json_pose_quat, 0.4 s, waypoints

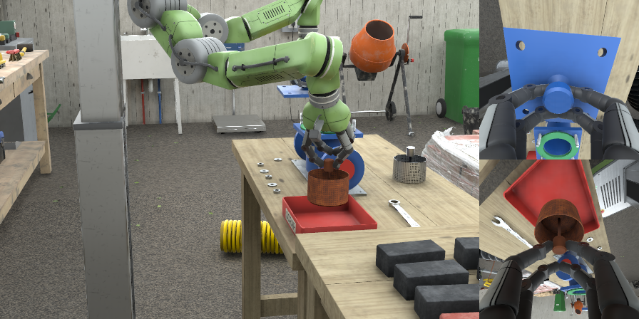R 380 -359 961, 23 40 -89, -86 50 0, 16, tips 18 -15 147, 18 17 146, -18 6 143, -18 -6 143. L 476 241 1014, 0 0 -100, 100 -1 0, 16, tips 17 14 132, 18 -17 132, -18 -5 130, -18 5 129. Base. Camera 1 -1634 1315, 14 95 -26, 99 -14 -1
{"right": {"position": [0.380, -0.359, 0.961], "rotation": [0.203, -0.483, 0.843, 0.118], "gripper": 0.016, "thumb": [0.018, -0.015, 0.147], "index": [0.018, 0.017, 0.146], "middle": [-0.018, 0.006, 0.143], "ring": [-0.018, -0.006, 0.143]}, "left": {"position": [0.476, 0.241, 1.014], "rotation": [0.001, -0.711, -0.704, 0.000], "gripper": 0.016, "thumb": [0.017, 0.014, 0.132], "index": [0.018, -0.017, 0.132], "middle": [-0.018, -0.005, 0.130], "ring": [-0.018, 0.005, 0.129]}, "base": [0.000, 0.000, 0.000]}

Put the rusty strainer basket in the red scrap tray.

{"right": {"position": [0.379, -0.356, 0.935], "rotation": [0.203, -0.483, 0.844, 0.117], "gripper": 0.001, "thumb": [0.018, -0.001, 0.141], "index": [0.018, -0.004, 0.138], "middle": [-0.018, -0.002, 0.139], "ring": [-0.018, 0.002, 0.139]}, "left": {"position": [0.476, 0.241, 1.020], "rotation": [0.004, -0.711, -0.703, -0.004], "gripper": 0.001, "thumb": [0.018, -0.005, 0.118], "index": [0.018, 0.010, 0.111], "middle": [-0.018, 0.020, 0.110], "ring": [-0.018, -0.019, 0.111]}}
